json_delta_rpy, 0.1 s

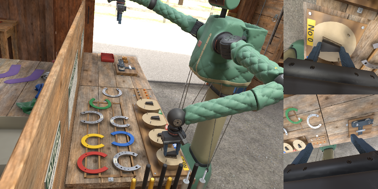R 755 -268 1370, 0 0 -100, 0 -100 0, 110. L 550 717 928, -9 0 -100, 100 -1 -9, 51. Base. Camera 977 1531 1664, -24 -86 -44, -97 19 15

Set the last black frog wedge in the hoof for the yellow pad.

{"right": {"position": {"x": 0.4, "y": 0.0, "z": -0.2}}, "left": {"position": {"x": 0.1, "y": -0.4, "z": -1.5}, "rotation": {"roll": -0.2, "pitch": -1.6, "yaw": 0.0}, "grip": 0.42}}
